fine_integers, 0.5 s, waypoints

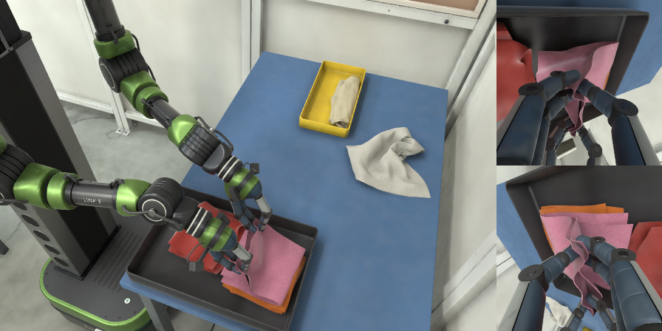R 616 -133 85, 46 6 -89, -89 8 -46, 0, tips 0 -7 146, 12 4 148, -12 6 147. L 616 -26 90, 44 -21 -87, 89 -1 45, 0, tips 0 5 146, 12 -7 147, -12 -4 148. Base. Camera 786 -507 892, -25 61 -75, 93 38 0
61649,-13305,8486,-18650,19820,-3884,0,0,-659,14593,1151,443,14780,-1152,578,14724,61601,-2592,9014,19341,18206,2486,0,0,511,14620,1152,-704,14736,-1152,-410,14754,0,0,0

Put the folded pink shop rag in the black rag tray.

59680,-13241,5086,-18352,19109,-4616,32,0,1825,13161,1152,-1663,13696,-1152,-1224,13797,59557,-2342,5814,18888,17642,3253,0,0,-1862,13248,1151,1139,13789,-1152,1583,13697,-8,28,1
